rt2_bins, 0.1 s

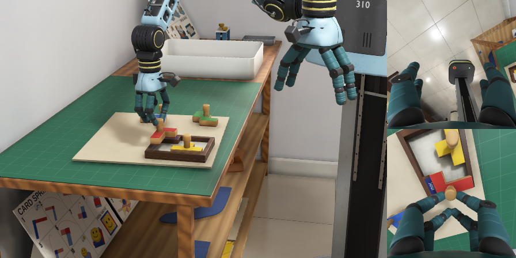R 428 -404 100, 0 3 -100, 97 24 1, 15, tips 19 -17 130, 19 14 130, -19 5 130, -19 -5 130. L 541 172 320, 0 0 -100, 0 -100 0, 112, tips 19 66 131, 19 -66 131, -19 -66 131, -19 66 131. Base. Camera 1439 736 624, -67 -66 -34, -69 72 -1

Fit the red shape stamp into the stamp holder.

0 128 128 128 128 128 128 255 128 128 128 128 128 128 128 128 128 128 128 128 128 128 128 128 128 128 0 128 128 128 128 128 128 128 128 128 128 128 128 128 128 128
